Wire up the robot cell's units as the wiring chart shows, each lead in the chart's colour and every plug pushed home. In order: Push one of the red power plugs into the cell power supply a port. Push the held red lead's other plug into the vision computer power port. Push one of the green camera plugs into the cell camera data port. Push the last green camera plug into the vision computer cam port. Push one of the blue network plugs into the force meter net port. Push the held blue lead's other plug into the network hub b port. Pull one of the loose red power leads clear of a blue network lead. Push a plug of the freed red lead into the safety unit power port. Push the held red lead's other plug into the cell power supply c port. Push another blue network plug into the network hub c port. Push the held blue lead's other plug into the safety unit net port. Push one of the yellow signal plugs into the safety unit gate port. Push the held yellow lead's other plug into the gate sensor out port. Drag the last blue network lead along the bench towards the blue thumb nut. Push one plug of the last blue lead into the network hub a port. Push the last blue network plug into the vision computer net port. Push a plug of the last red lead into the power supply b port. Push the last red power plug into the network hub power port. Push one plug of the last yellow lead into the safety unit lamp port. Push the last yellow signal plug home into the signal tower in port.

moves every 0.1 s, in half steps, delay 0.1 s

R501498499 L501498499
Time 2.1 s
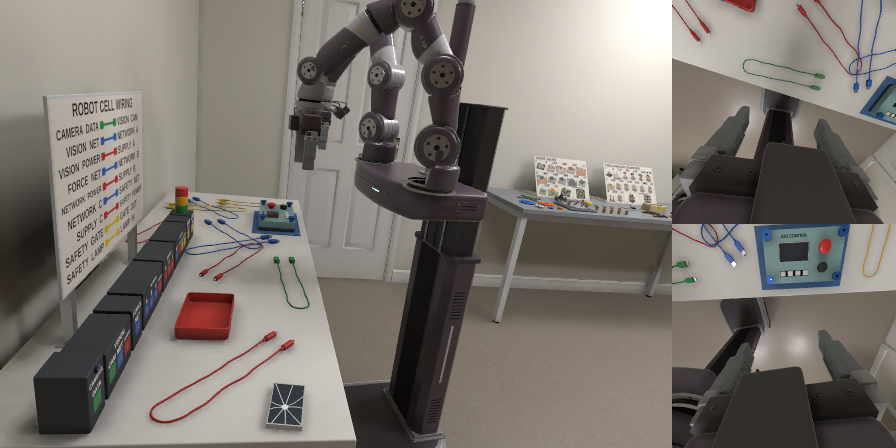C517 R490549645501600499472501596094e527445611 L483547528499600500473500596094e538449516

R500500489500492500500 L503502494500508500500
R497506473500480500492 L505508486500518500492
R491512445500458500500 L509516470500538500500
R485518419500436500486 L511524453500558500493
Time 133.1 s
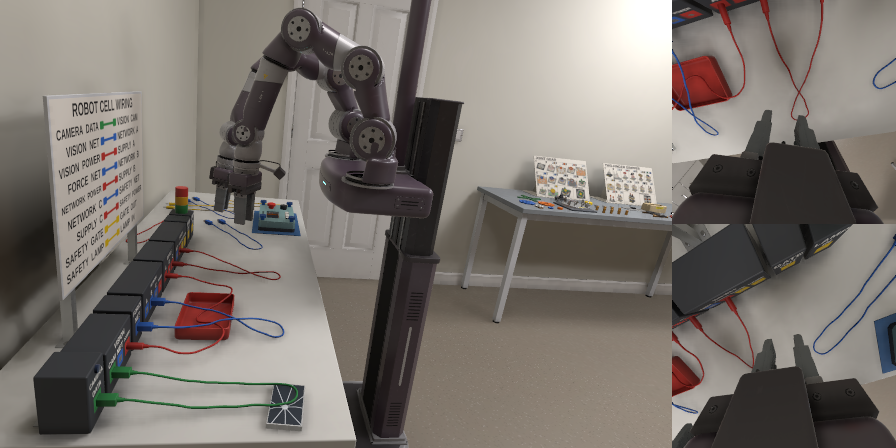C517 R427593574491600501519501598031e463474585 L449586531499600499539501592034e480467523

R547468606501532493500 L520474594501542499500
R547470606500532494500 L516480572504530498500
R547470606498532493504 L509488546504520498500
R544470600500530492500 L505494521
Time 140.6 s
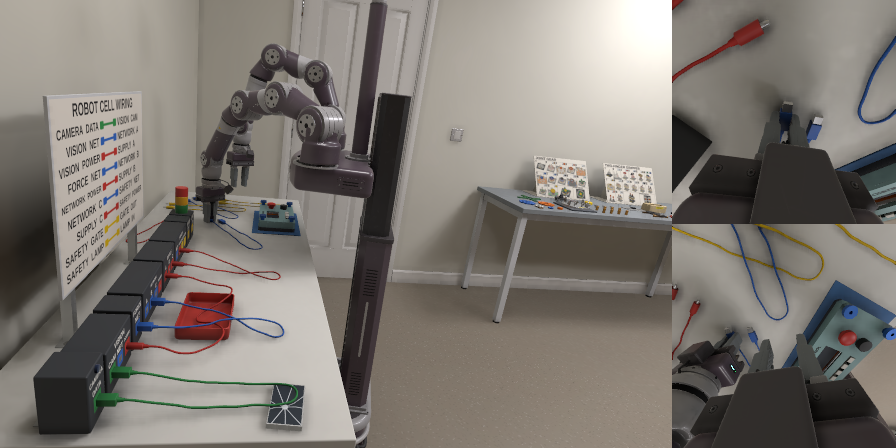C517 R416598658500600500572500569035e444476655 L396624630499600501567500575015e432515601

R482526451 L467444459
R474538433 L457448444
R470546423 L451454438499500499500
R471550422 L452460440
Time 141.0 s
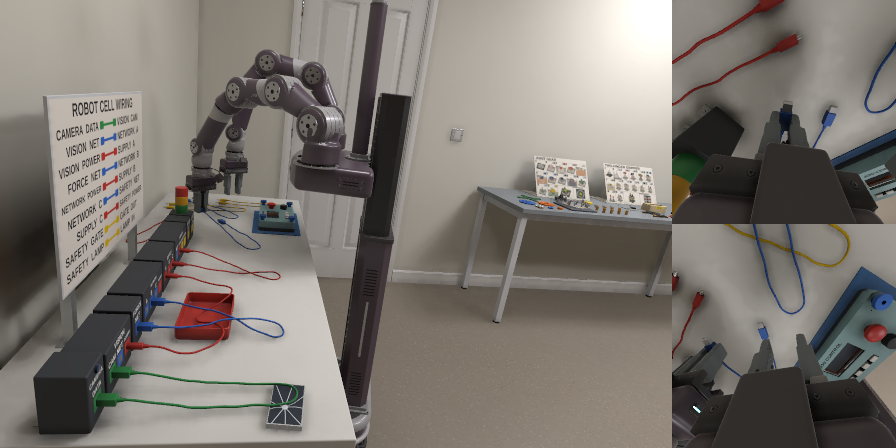C517 R411606646500600500572499569035e437484646 L387613620500600501567499574015e428506593

R477550436 L461468454
R485546454 L477480468
R493534475 L491490486
R498522490
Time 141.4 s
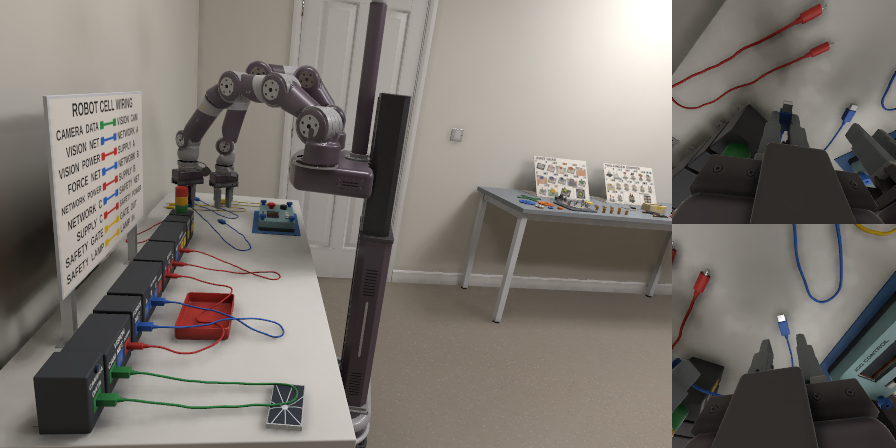C517 R407616636500600501572499569035e433494639 L381609612500600500567500574015e426504588

hold
hold
R501498499 L501498499
hold
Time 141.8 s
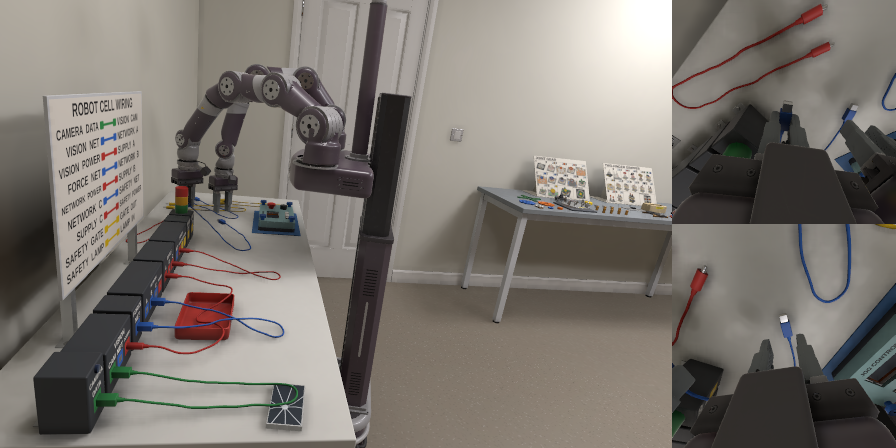C517 R407618635500600500572500569035e432495639 L381609613500600500567500574015e426504588

R501500499
R504510501500498500500
R507522501500494500500
R509534502500492500500
R509540502500492500500
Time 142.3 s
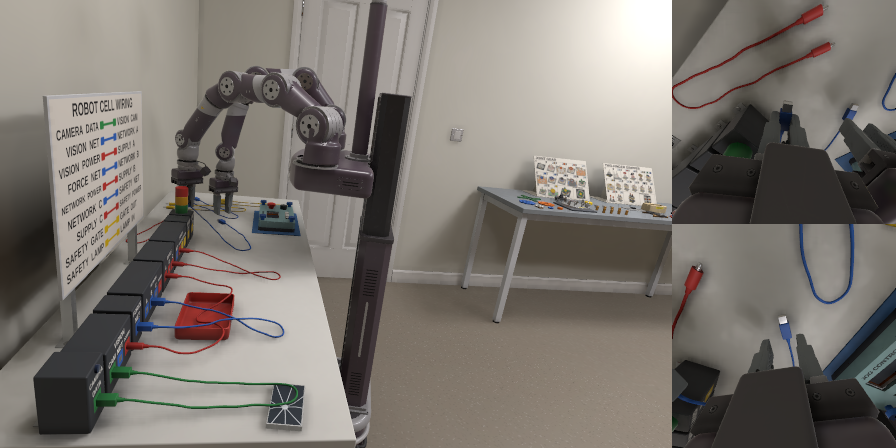C517 R408623636500600500569500572035e431499639 L381609613500600500567500574015e426504588

R507536501
R503526500
R503518500
R503512500
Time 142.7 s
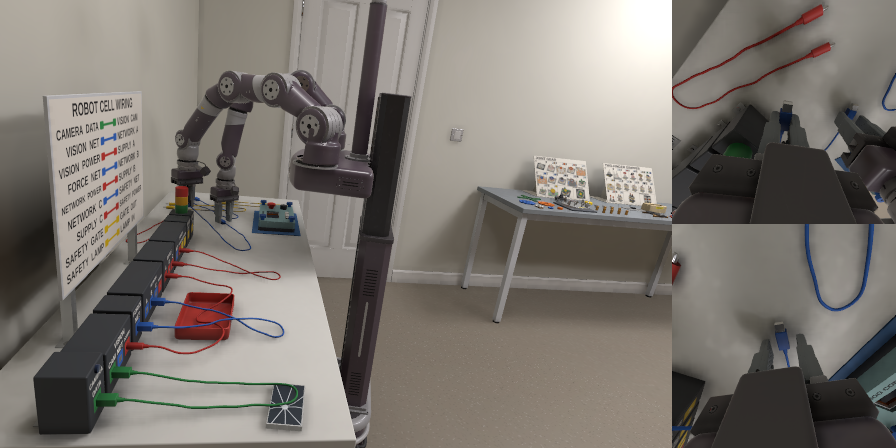C517 R409629636500600500568500573035e429505639 L381609613500600500567500574015e426504588

hold
R501500499
R501498499500498500465
hold
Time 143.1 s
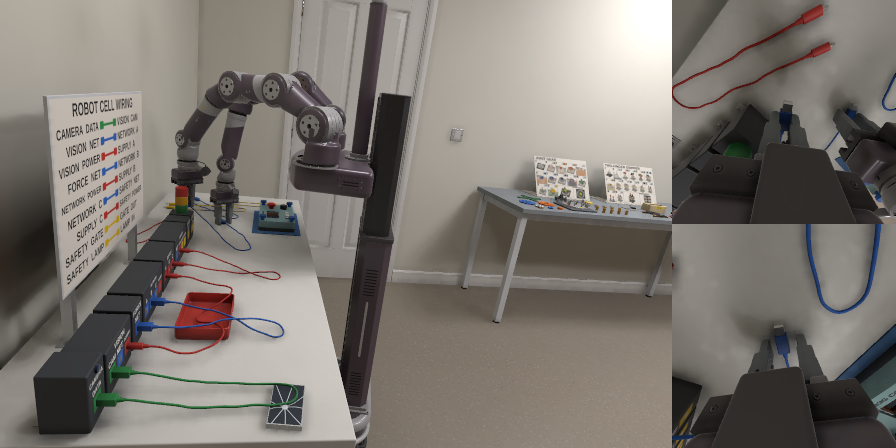C517 R409630636500600500568500574023e429506639 L381609613500600500567500574015e426504588

hold
hold
hold
hold
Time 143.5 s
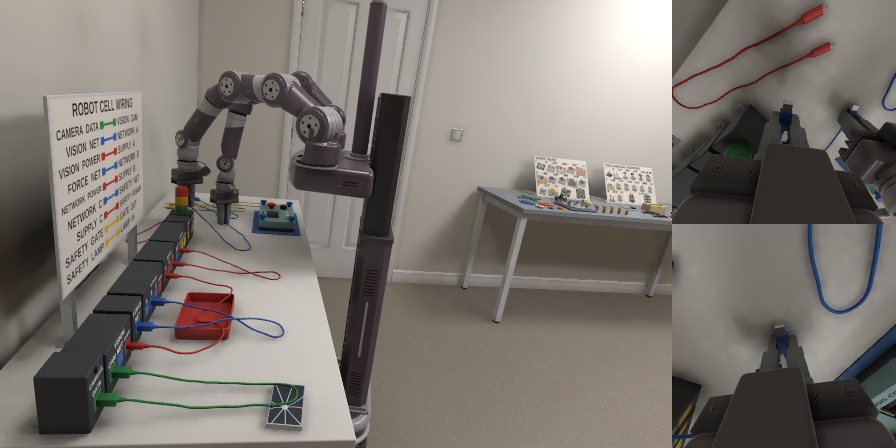C517 R409630636500600500568500574015e429506639 L381609613500600500567500574015e426504588

R501488499 L507488495
R503476500 L514478494
R504456501 L524462489
R506440505 L530446485
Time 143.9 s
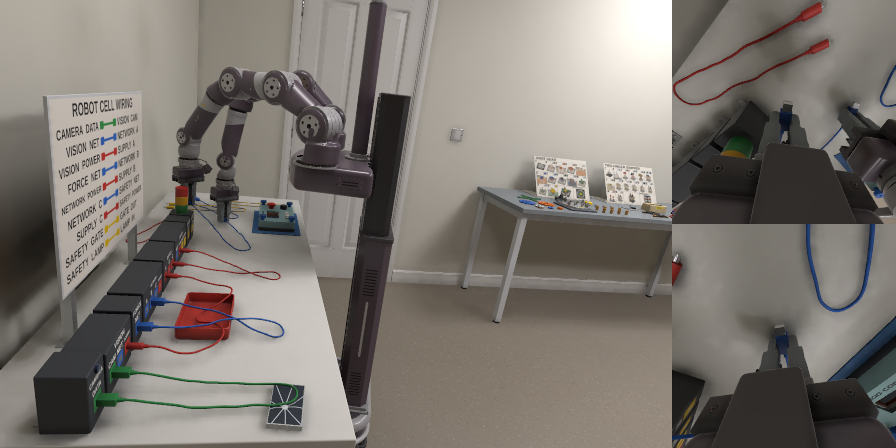C517 R409625636500600500568500574015e430501639 L383605611499600500567500574015e427498588

R511422515 L537430480
R514412523 L544424475
R518410530 L544426470499498499500
R523414532501498499500 L544430461
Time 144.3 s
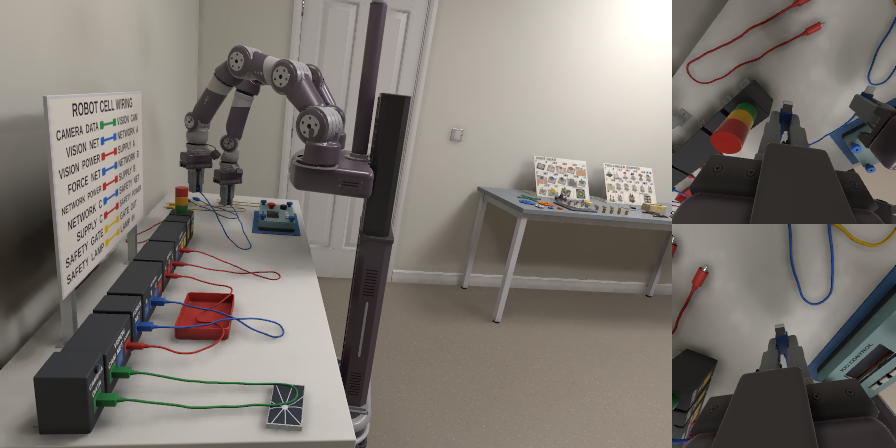C517 R411607641500600499568501574015e437485643 L392589606499600501566500575015e435482583

R522420520501496499500 L541442443500494497500
R520430505501492499500 L538456423500490497500
R521440484501488499500 L531468404499488499500
R521450468501484499500 L531478390499486499500
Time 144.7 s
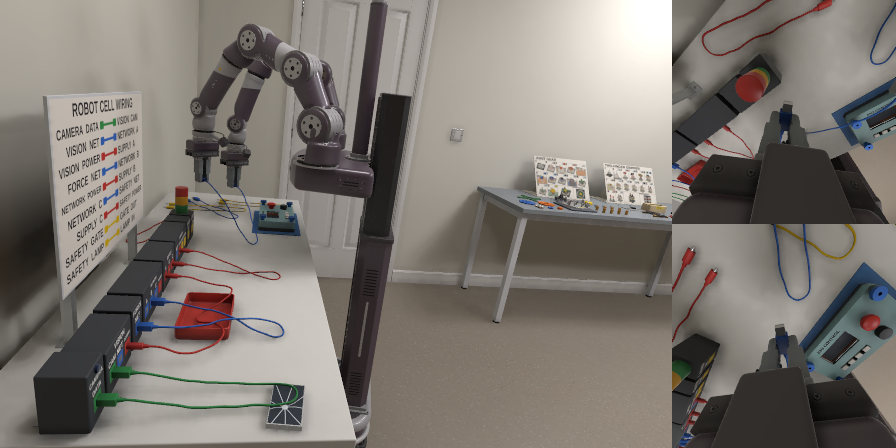C517 R416592642500600500563500578015e447472644 L399580591499600501562500579015e442470573

R521456457500482500500 L530482384499486499500
R522458452500480500500 L532482383497486497500
R521458451499480499500 L530482384497484497500
R521460451499482499500 L530482384499484499500
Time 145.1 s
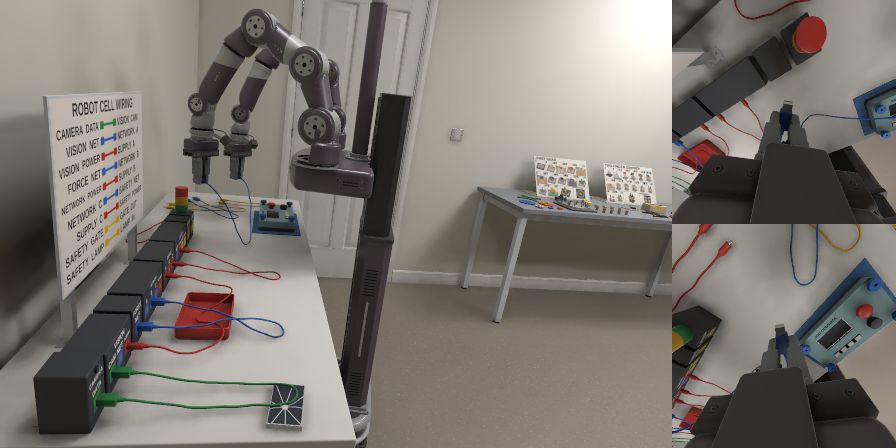C517 R420582632499600500550500587015e454465639 L406575563500600501551499586015e447463559

R521460451499482499500 L530482384497484500500
R522460452500480500500 L530484384497484500500
R522460452500480500500 L529484383497484500500
R521460454499480499500 L530482384497484497500
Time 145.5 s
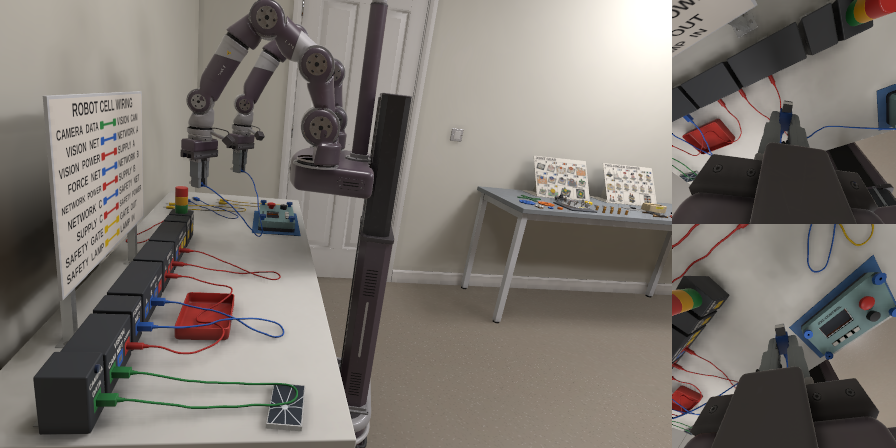C517 R424575623499600501539500592015e462460635 L412573541499600502542499591015e453459547

R517464458499484499500 L530482384497484497500
R515470465500486497500 L529482385497486500500
R512478475499490499500 L527484397497488500500
R508486486500494500500 L523486413496488499500
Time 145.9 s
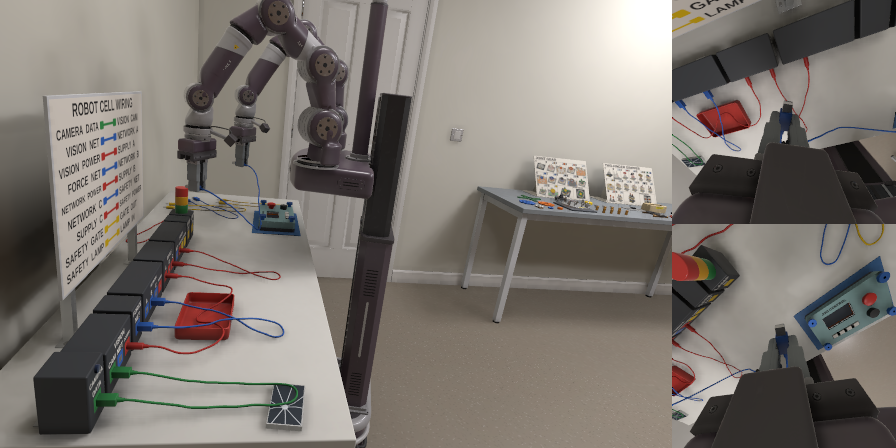C517 R427568615500600500529500596015e467457633 L418569517499600502532499595015e458458536

R504494496500496500500 L517490437497490497500
L512494460499494499500
L506496481
R503498503
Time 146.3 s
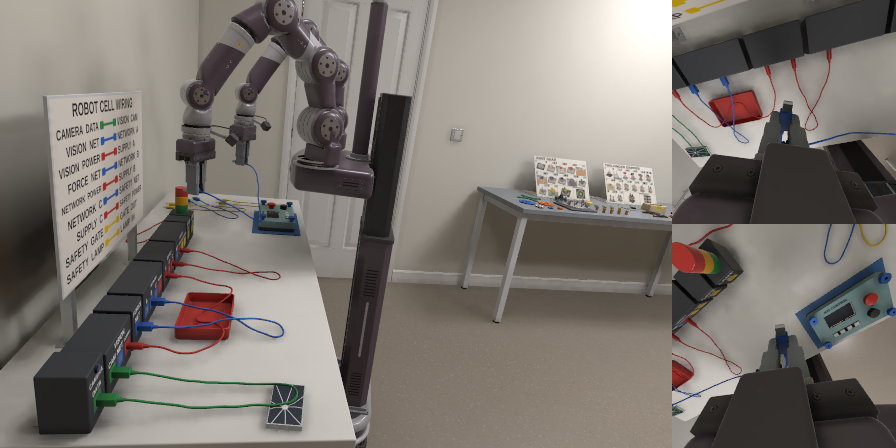C517 R428568614500600500527500596015e468456633 L420568507500600501527499596015e459459532

hold
hold
hold
hold
